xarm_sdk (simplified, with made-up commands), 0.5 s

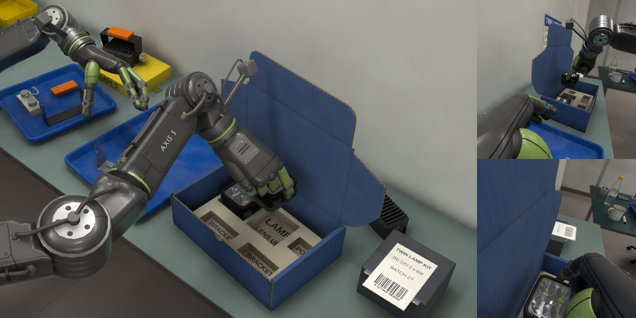R 710 -256 142, 39 10 -92, 14 -99 -4, 40, tips 16 9 125, 16 84 125, 6 45 63, -10 43 56, -22 42 50. L 566 76 151, -30 -68 -66, -78 58 -24, 96, tips 15 9 124, 21 -102 125, 4 -102 126, -13 -103 122, -27 -98 105. Base. Camera 223 -862 913, 42 61 -68, 83 -56 1
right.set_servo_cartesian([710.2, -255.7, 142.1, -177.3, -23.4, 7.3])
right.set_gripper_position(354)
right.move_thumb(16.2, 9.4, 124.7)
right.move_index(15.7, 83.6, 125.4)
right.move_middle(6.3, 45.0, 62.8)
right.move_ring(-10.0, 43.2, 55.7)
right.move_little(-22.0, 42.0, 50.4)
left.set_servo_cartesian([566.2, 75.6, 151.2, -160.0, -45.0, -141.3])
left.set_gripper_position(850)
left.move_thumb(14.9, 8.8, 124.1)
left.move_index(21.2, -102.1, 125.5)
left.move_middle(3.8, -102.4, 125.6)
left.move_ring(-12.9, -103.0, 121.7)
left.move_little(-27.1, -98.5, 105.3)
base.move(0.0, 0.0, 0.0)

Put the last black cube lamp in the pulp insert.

right.set_servo_cartesian([712.4, -261.7, 83.2, -179.1, -23.7, 8.2])
right.set_gripper_position(221)
right.move_thumb(17.8, 39.4, 119.7)
right.move_index(18.1, 54.2, 119.5)
right.move_middle(6.3, 45.1, 62.8)
right.move_ring(-10.2, 43.4, 55.6)
right.move_little(-21.7, 42.0, 50.3)
left.set_servo_cartesian([563.1, 70.4, 132.7, -169.0, -27.8, -144.8])
left.set_gripper_position(847)
left.move_thumb(15.0, 8.5, 124.8)
left.move_index(21.2, -102.8, 124.8)
left.move_middle(3.8, -101.9, 125.5)
left.move_ring(-12.8, -103.2, 121.6)
left.move_little(-27.9, -101.8, 103.3)
